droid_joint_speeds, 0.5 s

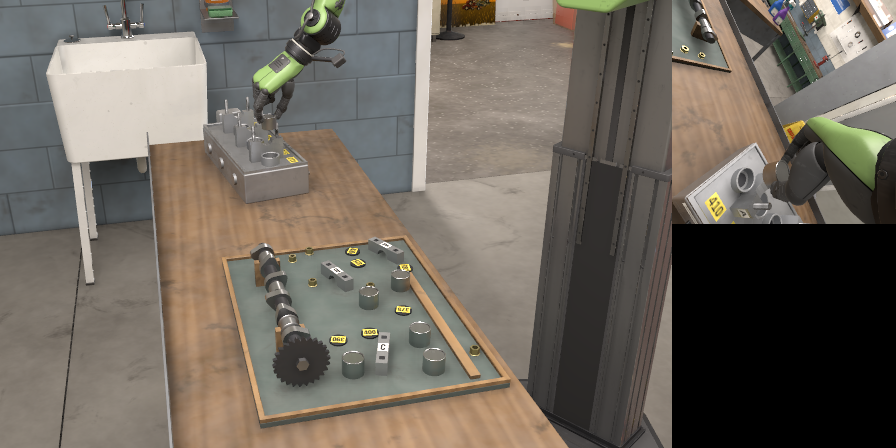R joints -57 99 97 -28 94, 386 -568 1040, -4 -35 -94, 99 -13 0, 15, tips 15 26 124, 15 68 125, 6 45 63, -10 43 56. Torso joints 918. Base. Camera 1449 698 1562, -64 -64 -43, -70 71 -1

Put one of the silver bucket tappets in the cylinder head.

[-0.01, 0.02, -0.01, 0.01, 0.03, 1.00, 0.000, 0.000, 0.000, 0.000, 0.000, 0.000, 0.000, 0.000, 0.000, 0.000, 0.000, 0.000, -0.100, 0.000, 0.000, 0.000]
